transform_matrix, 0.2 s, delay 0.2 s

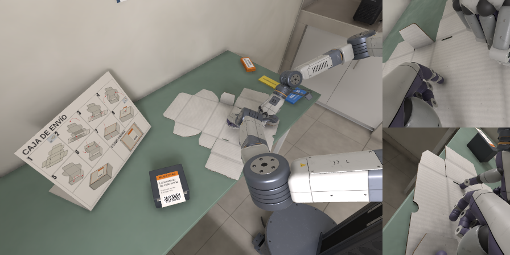R 437 -127 16, 4 14 -99, 23 96 15, 30, tips 15 15 107, 16 77 108, 6 44 74, -10 40 66, -21 39 59. L 532 -27 12, 2 -2 -100, -59 81 -2, 75, tips 15 16 121, 16 -105 124, 6 -44 74, -10 -40 66, -21 -39 60. Base. Camera 376 631 764, 34 -57 -75, -86 -51 0
right matrix: -0.971 0.235 0.041 0.437 0.238 0.961 0.140 -0.127 -0.006 0.146 -0.989 0.016; gripper: 0.030; thumb: 0.015 0.015 0.107; index: 0.016 0.077 0.108; middle: 0.006 0.044 0.074; ring: -0.010 0.040 0.066; little: -0.021 0.039 0.059
left matrix: -0.811 -0.585 0.015 0.532 -0.585 0.811 -0.019 -0.027 -0.001 -0.024 -1.000 0.012; gripper: 0.075; thumb: 0.015 0.016 0.121; index: 0.016 -0.105 0.124; middle: 0.006 -0.044 0.074; ring: -0.010 -0.040 0.066; little: -0.021 -0.039 0.060
base: 0.000 0.000 0.000

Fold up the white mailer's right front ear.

right matrix: -0.972 0.232 0.033 0.439 0.234 0.963 0.134 -0.125 -0.001 0.138 -0.990 0.007; gripper: 0.029; thumb: 0.017 0.016 0.107; middle: 0.006 0.043 0.075
left matrix: -0.808 -0.590 0.007 0.530 -0.590 0.807 -0.016 -0.025 0.004 -0.018 -1.000 -0.007; gripper: 0.060; thumb: 0.019 0.007 0.123; index: 0.016 -0.092 0.127; ring: -0.010 -0.040 0.067
